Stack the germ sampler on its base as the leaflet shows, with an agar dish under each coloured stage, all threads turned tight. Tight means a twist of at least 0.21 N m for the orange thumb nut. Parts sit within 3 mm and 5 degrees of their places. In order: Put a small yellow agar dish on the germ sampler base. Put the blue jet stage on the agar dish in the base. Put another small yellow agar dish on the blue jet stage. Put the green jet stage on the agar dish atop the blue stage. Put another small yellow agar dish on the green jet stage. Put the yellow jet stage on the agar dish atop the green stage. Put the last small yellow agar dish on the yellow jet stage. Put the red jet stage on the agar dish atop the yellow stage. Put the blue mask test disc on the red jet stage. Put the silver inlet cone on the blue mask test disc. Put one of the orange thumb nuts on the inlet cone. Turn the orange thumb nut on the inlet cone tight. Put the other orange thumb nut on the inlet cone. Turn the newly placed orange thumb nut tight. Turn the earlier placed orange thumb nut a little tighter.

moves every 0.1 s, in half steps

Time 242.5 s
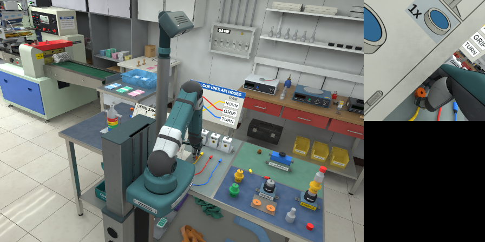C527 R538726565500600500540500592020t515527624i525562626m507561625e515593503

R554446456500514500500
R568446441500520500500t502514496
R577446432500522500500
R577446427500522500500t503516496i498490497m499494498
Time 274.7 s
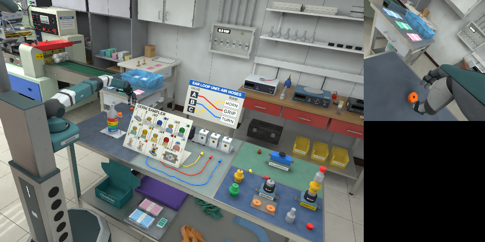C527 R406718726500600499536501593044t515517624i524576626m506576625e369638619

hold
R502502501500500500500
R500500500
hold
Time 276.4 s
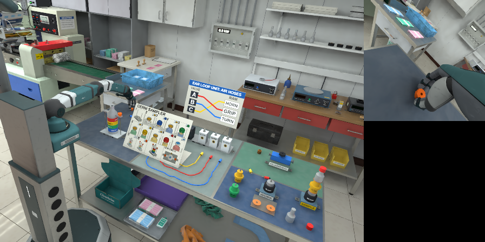C527 R406727726500600500536500593022t515524625i524561626m506561626e369646620

Rt501509498i499493498m500498498
Rt501516497i499491498m500498498
Rt501515497i499493498
Rt502514497i498492498m500496499
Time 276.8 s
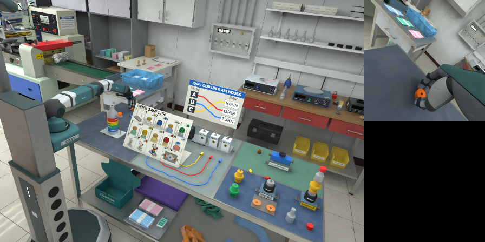C527 R406727726500600500536500593020t514526625i524560626m506562625e369646620

Rm500495498
R498498499
R487482491501498498500
R469466477501496498500
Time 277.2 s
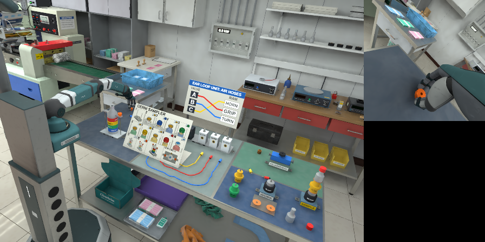C527 R405725725500600500535500593020t515526625i524560627m506561625e369642620

R442456459500494500500t502514496i499491497
R423458445500492500500t502514497m500496498
R415460439500490500500t502515496m500495498
R413462438499490502500t502516496i498491497
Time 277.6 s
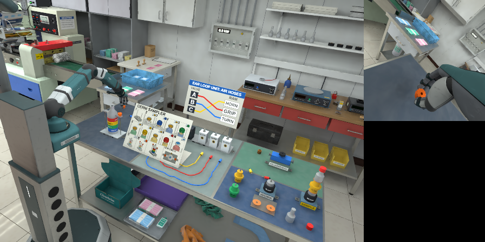C527 R389716713501600501530499595019t515527624i525559626m507562625e363617615

R412464440497490501500t502518495i497490497m499493497
R411464441497488501500
R410462439497488501500
R410462439499488502500
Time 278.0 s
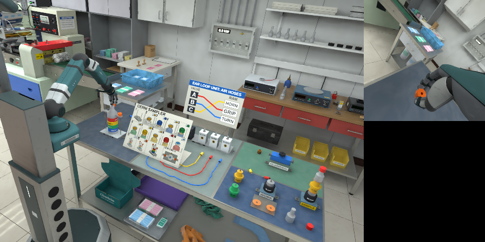C527 R371709700501600501522499598018t515527624i525559626m506562625e354599608

R409462440499488502500
R411462441497486501500
R411462441497486501500
R409464440499484502500
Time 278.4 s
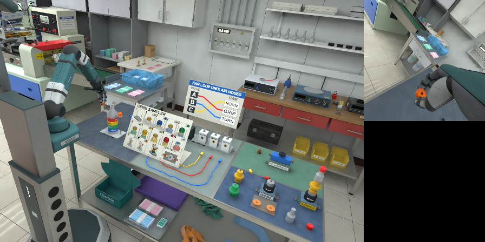C527 R354701688500600501513499599018t515528624i524559626m505562625e346587598

R409464440500484500500
R408462442498482499500
R408462442497482501500
R409462440497482501500
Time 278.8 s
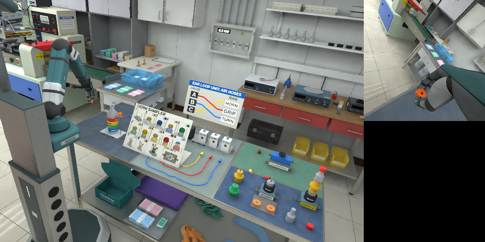C527 R336693675501600501500499600018t515528624i524559626m505562625e339577587

R407462439499482502500
R407462439499480502500
R406462441499478502500
R406462441497478501500
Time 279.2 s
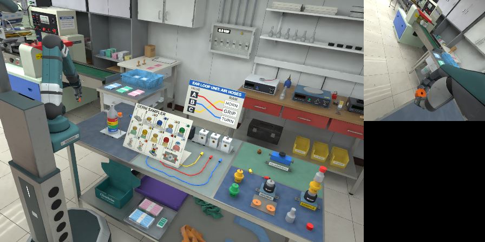C527 R318686662501600501486499599018t515528624i524558626m505562625e334571574

R407462439497478501500
R406462439499476502500
R406462439500476500500
R408464442499476502500
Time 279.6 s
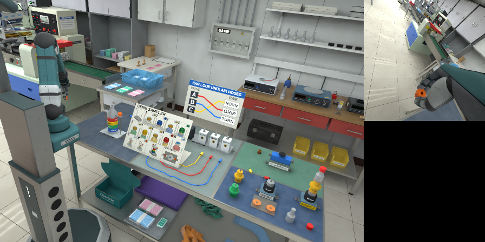C527 R300678650500600501470499595017t515528624i524558626m505562625e332566562

R422470451497480501500
R438476464497484501500
R463486479500490500500
hold
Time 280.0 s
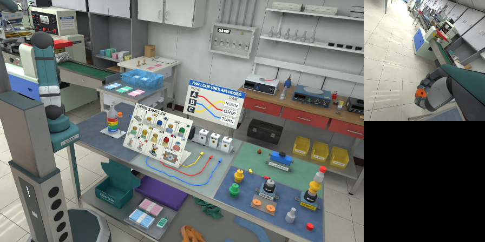C527 R291674643500600501460499592017t515528624i524558626m506562625e332565555

Rt500511497i499494498m501494498
R496500500
Ri499495498
hold
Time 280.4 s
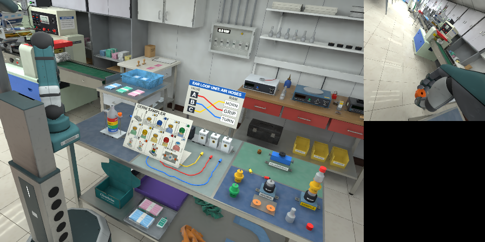C527 R290674643500600501460499592017t514528624i525557626m507562626e331565555

R498498499
hold
hold
hold
R499500502 B497500499
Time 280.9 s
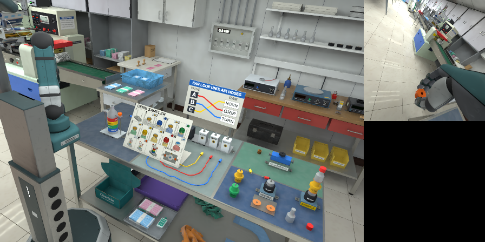C527 R290674643500600501460499592018t514527624i525559626m507562626e331565555

B488500495
R499500497500500500500t503512497 B481500492
R498498495 B483500493
B492500494
